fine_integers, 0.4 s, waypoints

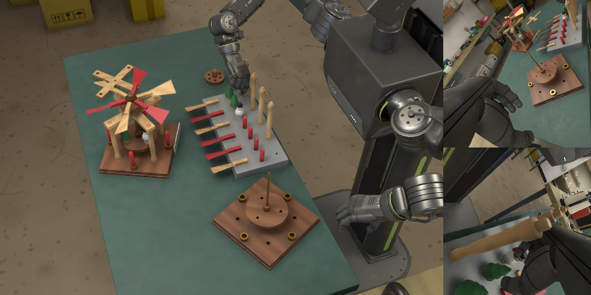R 329 -276 102, 24 10 -97, -37 93 0, 19, tips 13 17 104, 13 61 105, 6 36 62, -8 34 55, -18 32 50. L 294 371 265, 0 0 -100, -71 70 0, 36, tips 12 -15 104, 18 -63 105, 3 -64 105, -10 -64 102, -23 -66 92. Base. Camera 764 866 1233, -21 -62 -75, -94 33 -1
32934,-27631,10190,-5476,28283,701,1905,1251,1718,10428,1305,6146,10484,552,3621,6230,-843,3367,5512,-1814,3240,4999,29429,37065,26478,-12068,28979,-64,3579,1215,-1516,10436,1764,-6316,10519,346,-6394,10481,-1044,-6415,10224,-2327,-6578,9150,0,0,0

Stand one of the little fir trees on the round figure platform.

33307,-27367,8398,-5469,28286,704,1607,1251,2068,10428,1205,5946,10484,554,3627,6178,-847,3358,5513,-1751,3243,4999,29450,37072,26470,-12070,28983,-72,3588,1199,-1492,10444,1760,-6291,10532,349,-6376,10476,-1048,-6478,10219,-2326,-6582,9148,-11,-16,0
